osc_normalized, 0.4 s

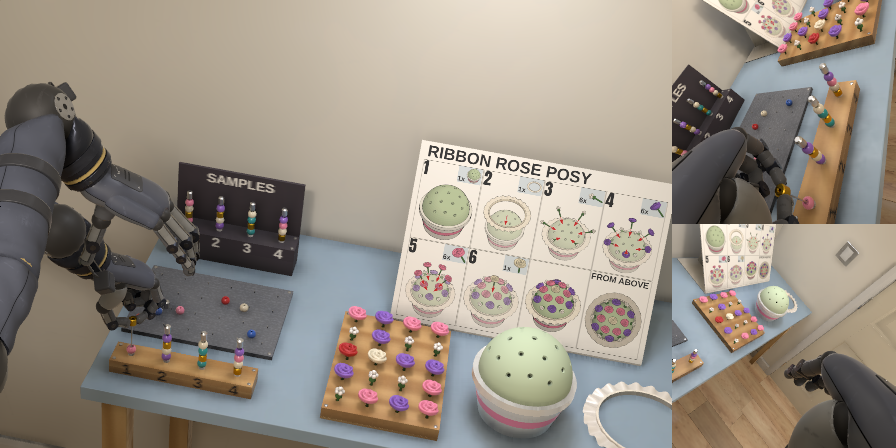R 502 -127 362, 0 0 -100, 100 0 0, 96, tips 15 -12 123, 21 106 124, 4 106 125, -13 107 122, -28 104 102. L 505 87 77, 0 0 -100, -90 -43 0, 1, tips 17 -34 106, 18 -58 107, 6 -43 69, -10 -41 61, -22 -40 55. Camera 459 -1225 1162, 21 81 -56, 98 -17 11

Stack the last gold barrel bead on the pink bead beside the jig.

[0.000, 0.000, 0.000, 0.000, 0.000, 0.000, -1.00, 0.000, 0.000, 0.000, 0.000, 0.000, 0.000, 0.000, 0.000, 0.000, 0.000, 0.000, 0.000, 0.000, 0.000, 0.000, -0.002, -0.001, -0.217, 0.000, 0.000, 0.000, 1.00, 0.000, 0.000, 0.000, 0.000, 0.000, 0.000, 0.000, 0.000, 0.000, 0.000, 0.000, 0.000, 0.000, 0.000, 0.000]
